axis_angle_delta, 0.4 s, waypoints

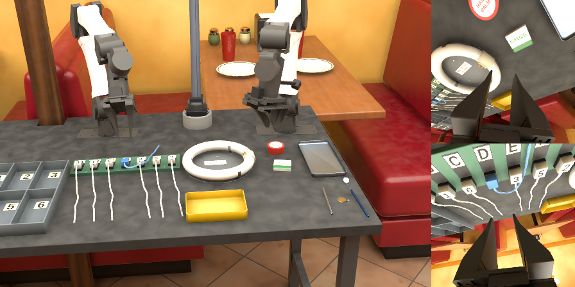R 307 -187 112, 61 11 -78, -12 99 5, 32. L 295 232 126, 15 -17 -97, 77 63 1, 34. Camera 1596 113 730, -89 -3 -45, -2 100 -3

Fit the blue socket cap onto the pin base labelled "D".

right position: -1.7 -0.8 1.6; rotation: -0.51 0.86 -0.09 3.3
left position: 0.0 0.0 0.0; rotation: 0.67 -0.68 0.29 0.1; gripper: 3.4
